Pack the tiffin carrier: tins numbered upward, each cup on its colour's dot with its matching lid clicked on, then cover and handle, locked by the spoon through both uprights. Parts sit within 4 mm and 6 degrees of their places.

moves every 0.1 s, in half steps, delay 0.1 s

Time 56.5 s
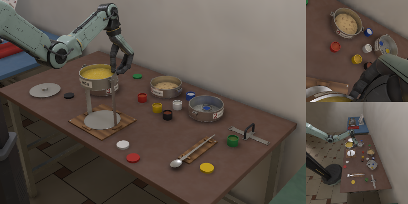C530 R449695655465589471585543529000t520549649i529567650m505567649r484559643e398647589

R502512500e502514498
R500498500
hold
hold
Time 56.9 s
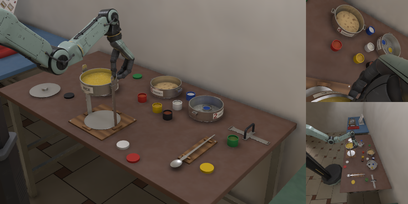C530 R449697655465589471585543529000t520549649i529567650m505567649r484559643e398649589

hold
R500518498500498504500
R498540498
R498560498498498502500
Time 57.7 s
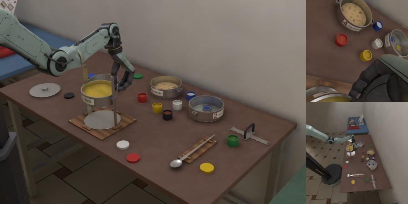C530 R448719655465589470585544530000t520549649i524567649m505567649r484559643e397650588

R500578500i502475488
R500570500
R500558500
R500540500
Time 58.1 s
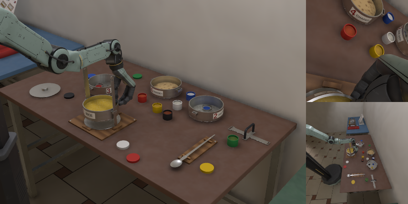C530 R448734655465588469584544530000t520548649i524566649m505567649r484559643e399647591

R500522498
R500508500
hold
hold
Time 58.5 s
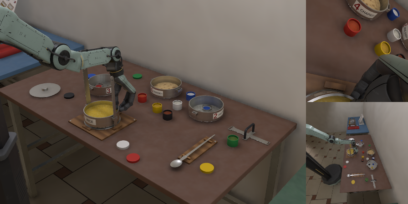C530 R449739655465589470585543531000t520548649i525566649m505566649r484559643e400645592

R498502500500500500500t504524490i502481492m500495498
Rt501508497i501494498m500499499
R498502498t499500500i499501500m500501500
Rt499500500r500501500
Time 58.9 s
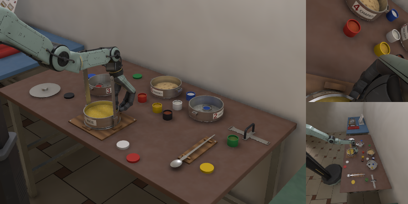C530 R449739655466589471585542531001t521546649i526567649m505566648r484559643e399646591

Ri499501500m500502501r500502500
Rt500500499m500502500
Rt500498499i499503500m500504500r500504500
Rt500493499i500506500m500505500r500508501
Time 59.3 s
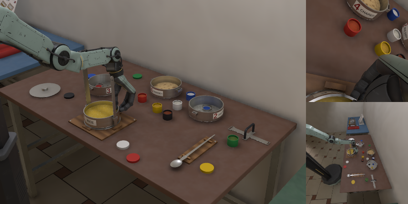C530 R448739655465589470585543531005t520545648i525569649m505569649r484562643e399646591

Ri501507500r500510502
Rt499496501i502504501m500501501r500508502
R500496500502500500500t499497501i502503501m500502501r500507501
R500484500506500502500t500495500i501505500m500506500r500508500
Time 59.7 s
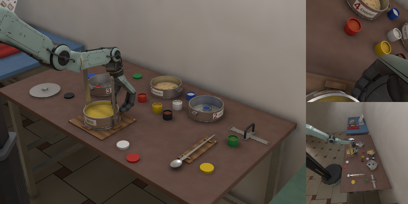C530 R448739655465589470585543531016t520539649i526576650m505573650r484572645e399646591

R500472498508500504500t500493500i501506500m500508500r500508500
R500462498512500505500i501504500
R500456498514500505500i500501500
R500460496512500507500
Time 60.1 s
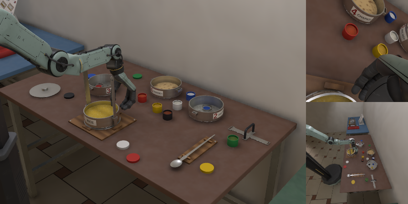C530 R448731655463590479584543535030t519532649i527581650m505581650r484581645e397653584

R500468498508500506500
R500482500504500504500
hold
hold
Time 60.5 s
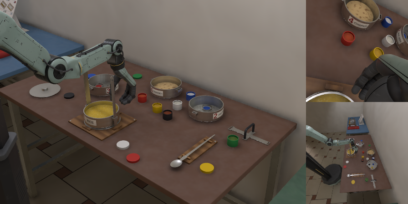C530 R448727655460590482582544536030t519532649i527581650m505581650r484581645e397654582

hold
hold
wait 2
R500500502
hold
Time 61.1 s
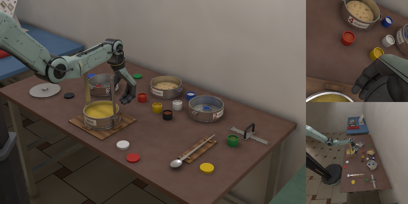C530 R448727655460590482582544536030t519532649i527581650m505581650r484581645e397654582

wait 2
Rt500499500i501502501
Rt500489502i501513503m500507502r500495497
Rt500474502i502528502m501522502r501478483
Rt500465499i503532499m502534501r502467458
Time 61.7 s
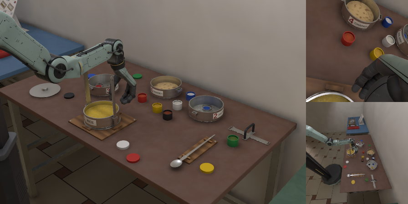C530 R448727655460590482582544536068t519513651i529603653m506596652r485564633e397654582

Rt501469497i503528496m503531499r502476447
Rt500480497i502517497m502523498r501492458
Rt500491498r501500482
Rm500505499r500500494
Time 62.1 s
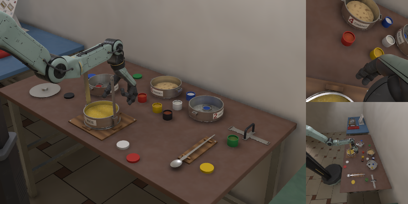C530 R448727655460590482582544536115t519488648i531625649m508625650r486547583e397654582

Rr500501497
R506494502t500504501i500494501m500497500r500501497
R516482507500498500500t500507501i500490501m500493500
R525468512500494500500t500510501i500489500m500490500
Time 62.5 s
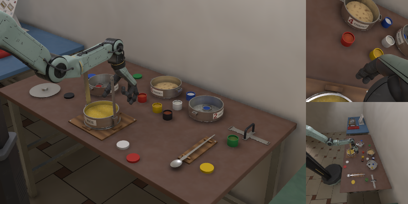C530 R451724657460590482582544537106t519493649i531617650m508620650r487548580e398653583

R531458516500490500500t500510500i500490500m500490500
R533456518500488500500t500510500i500490500m500490500
R525466516500490500500t500510500i500490500m500490500
R515480509500494500500t500511500i500490500m500489500
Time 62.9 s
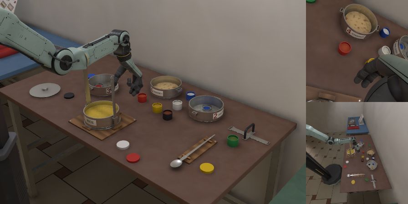C530 R457716660462590479579544543080t519506649i531603650m508607650r487548580e404647587

R506490502t500510500i500496500m500489500
Rt500503500i500496500m500495500
R500500500t500503500m500496500
Rt500506500i500495500m500496499r500500499
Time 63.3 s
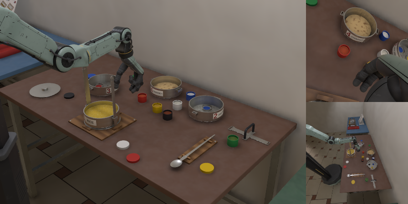C530 R457715660462590478578544544067t519513649i531599650m508599650r487548580e404646588

Rt500499500i500499500m500499500r500500499
Rt500502500i500499500m500499500 B500500498
Rt500499500i500501500m500501500r500500501 B500500490
B500500479
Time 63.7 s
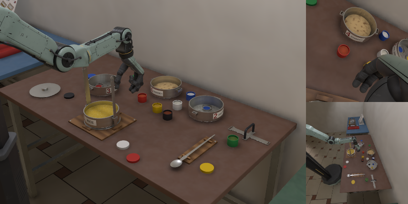C530 R459716659462590479579544543063t519515649i531597650m508597650r487548579e405646587

R502500498 B500500469
B500500460
R502500498 B500500452
B500500445
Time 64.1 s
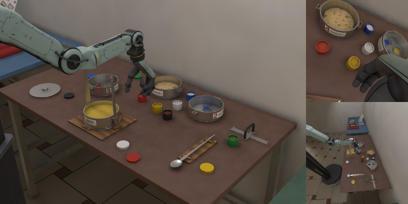C530 R476716646459590483584544533064t519515649i531597650m508598650r487548580e414646581

B499500441
R502498498 B499500439
B499500438
R500500498 B499500440
